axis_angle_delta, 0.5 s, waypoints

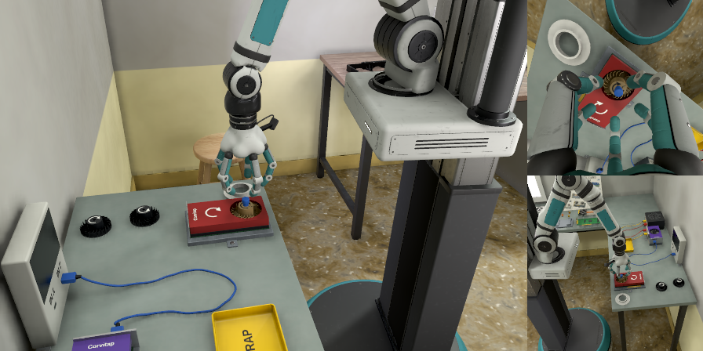R 425 71 112, 0 -1 -100, 20 98 -1, 67, tips 0 -42 147, 39 -13 147, 24 34 147, -24 33 147, -39 -12 146. Base. Camera 448 994 686, -6 -85 -52, -100 7 0

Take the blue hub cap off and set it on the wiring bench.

position: -0.1 0.8 -0.3; rotation: 1.00 0.04 0.00 0.4; gripper: 6.7; thumb: 0.0 -0.1 0.0; index: 0.1 0.0 0.0; middle: 0.0 0.0 0.0; ring: 0.0 0.0 0.0; little: -0.1 0.0 0.0
base: 0.0 0.0 0.0
